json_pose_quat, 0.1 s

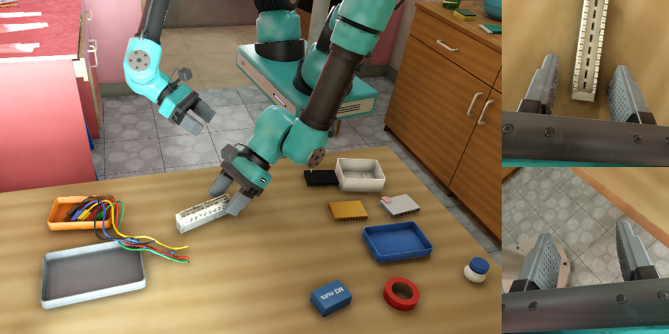R 458 269 69, -62 62 -48, 71 70 0, 60. L 500 529 33, 68 13 -72, 19 -98 0, 53. Camera 762 1158 639, -36 -71 -60, -91 41 6
{"right": {"position": [0.458, 0.269, 0.069], "rotation": [0.472, -0.331, -0.793, -0.196], "gripper": 0.060}, "left": {"position": [0.500, 0.529, 0.033], "rotation": [0.036, -0.922, -0.089, -0.375], "gripper": 0.053}}

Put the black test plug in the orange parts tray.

{"right": {"position": [0.457, 0.269, 0.069]}, "left": {"position": [0.485, 0.527, 0.059], "rotation": [0.036, -0.922, -0.089, -0.376], "gripper": 0.060}}
